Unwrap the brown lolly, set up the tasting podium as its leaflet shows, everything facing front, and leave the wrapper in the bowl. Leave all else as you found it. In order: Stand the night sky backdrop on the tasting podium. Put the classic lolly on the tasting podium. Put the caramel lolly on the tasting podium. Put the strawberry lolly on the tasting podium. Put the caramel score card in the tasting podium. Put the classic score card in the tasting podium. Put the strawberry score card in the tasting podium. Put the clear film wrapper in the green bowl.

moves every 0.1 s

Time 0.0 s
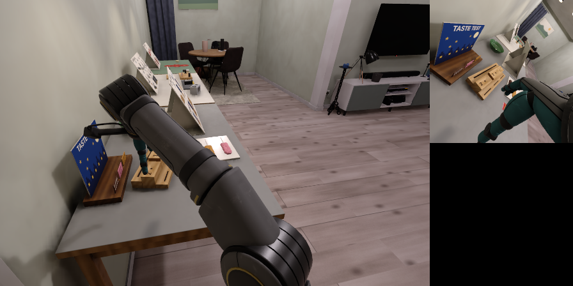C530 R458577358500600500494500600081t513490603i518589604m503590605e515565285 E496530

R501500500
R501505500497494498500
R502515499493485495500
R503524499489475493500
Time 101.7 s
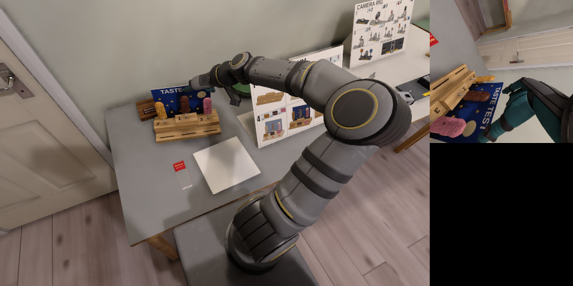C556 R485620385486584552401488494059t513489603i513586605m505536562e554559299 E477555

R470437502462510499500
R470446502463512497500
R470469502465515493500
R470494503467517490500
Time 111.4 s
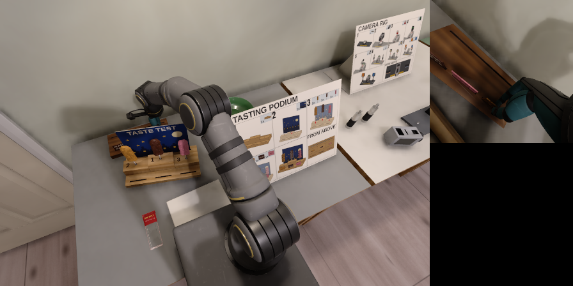C556 R443670377512591460475542587000t513531604i514546606m505537562e494580322 E477555

Rt500504500i501495499
Rt500501499i500498499
Rt501505498i501494498m500500499
Rt501507497i501493497m500500497
R500499501
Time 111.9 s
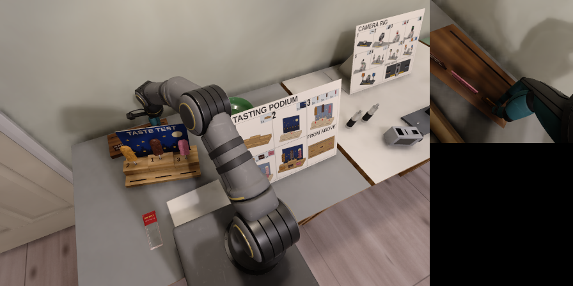C556 R443670377512591460475542587000t513533604i514545605m505537561e494580322 E477555

R500495501m500500497
R500490501i501494498m500500497
R500484502
R500481502m500500497
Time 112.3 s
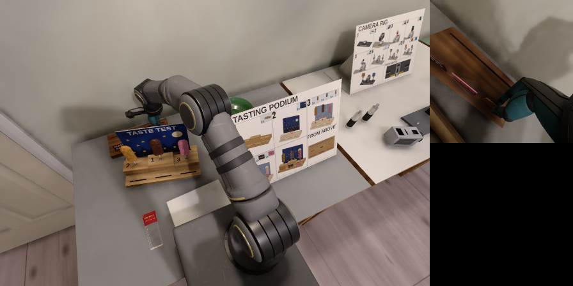C556 R443667377512591460475542587000t513533604i514545605m505537557e495579322 E477555

R500480502
R500482502499500500500
R501488501t500504499m500501498
hold
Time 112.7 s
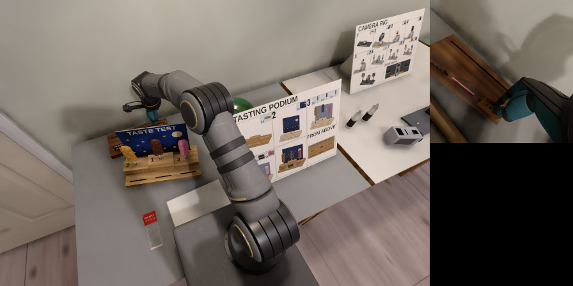C556 R443661378512591459475542587000t513534604i514544605m505537555e495578321 E477555

hold
hold
R499478501
R499456500
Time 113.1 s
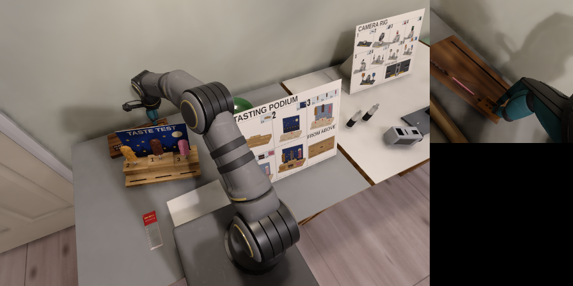C556 R443660378512590459475543587000t513533604i514544605m505538554e496577321 E477555

R496434497501500499500
R494428490502500497500
R488428478503501495500
R485431467505502493500
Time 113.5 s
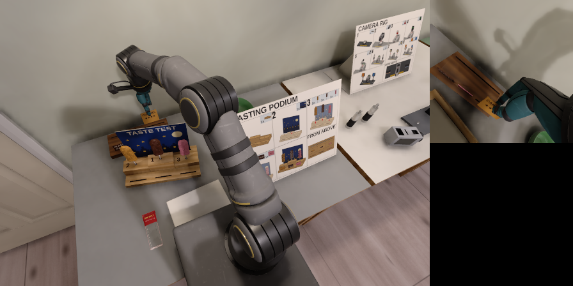C556 R440637375514591461476541588000t513533604i514544605m505538554e496569315 E477555

R482434459507503493500
R482436454509503493500e496478468
R483444449511504493500e500478466
R485456444513505494500
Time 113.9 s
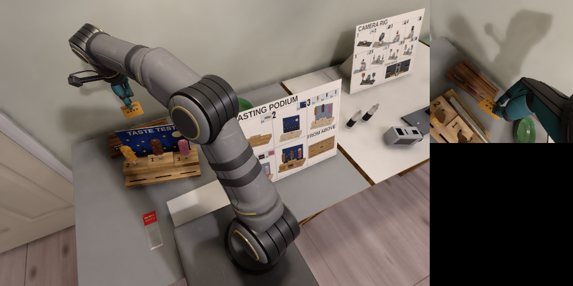C556 R434615361520593470482534592000t513533604i514544605m505538554e495561304 E477555

R487477437516505497500
R490498434517506499500
R494523438516505502500
R497543447513505503500
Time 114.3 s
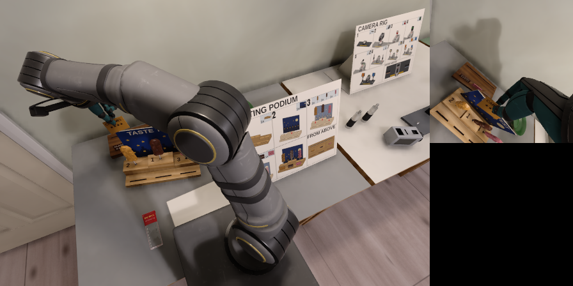C556 R430612339521597487489515598000t513533604i514544605m505538554e498553290 E477555

R500559457510504505500
R503568464508504506500
R504572469507503507500
R505573474507502507500
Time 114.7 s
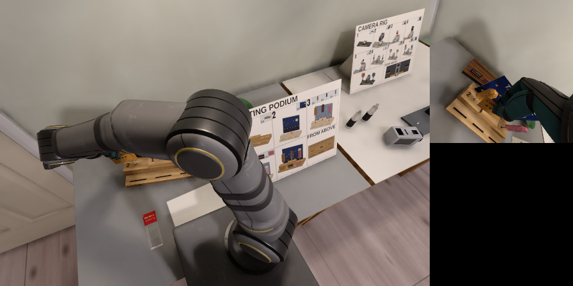C556 R430633326514599498493503600000t513533604i514544605m505538554e497552285 E477555

R503568485506500506500
R502562497506499505500
R500550509
R499539514502499502500
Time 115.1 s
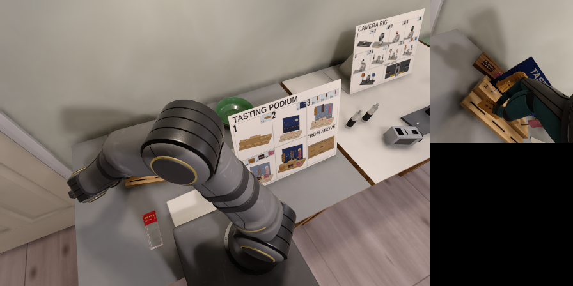C556 R431656323509599505493495600000t513533604i514544605m505538554e489557286 E477555

R499527513
R500517510
R500509505
hold
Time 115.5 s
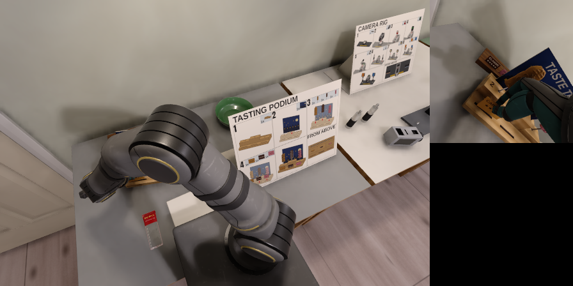C556 R430663327508600506492495600000t513533604i514544605m505538554e485561288 E477555

hold
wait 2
R501501502501501500500
R501503503501502500500
R501504504
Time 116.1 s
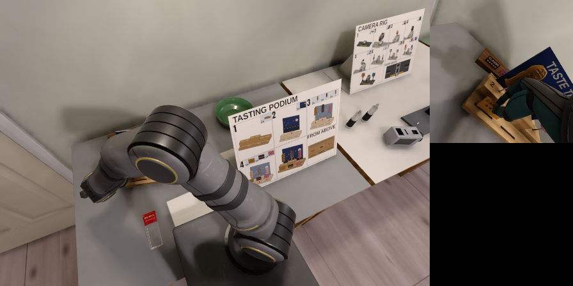C556 R430664327508599506493494600000t513533604i514544605m505538554e484561288 E477555

R500504503501502501500
hold
hold
hold
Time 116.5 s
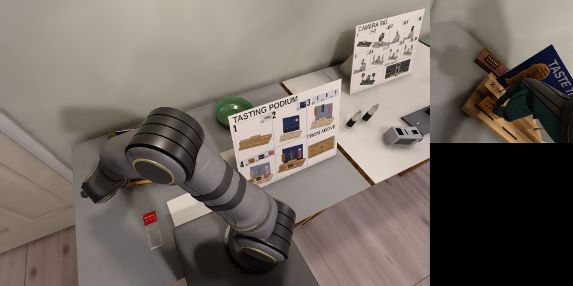C556 R430665328507599507495493600000t513533604i514544605m505538554e483562288 E477555

hold
R501500501
R501501501
R501503502499501500500
R501503502
R500504502
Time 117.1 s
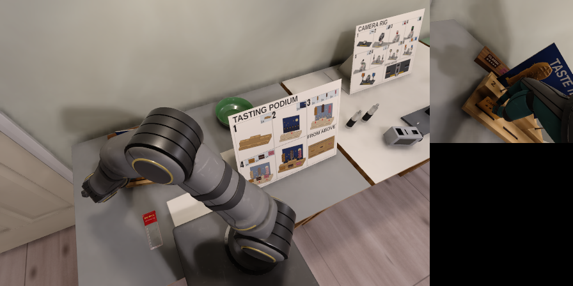C556 R430666328507600506496494600000t513533604i514544605m505538554e482563289 E477555

R500503502
R500503502
R501502503
R500502502
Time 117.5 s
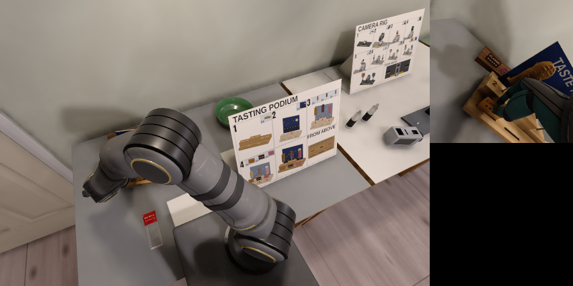C556 R430667329507600506496494600000t513534604i514544605m505538554e482563289 E477555

R498503501
R498504500
R500505500499500502500
R503505500499500505500
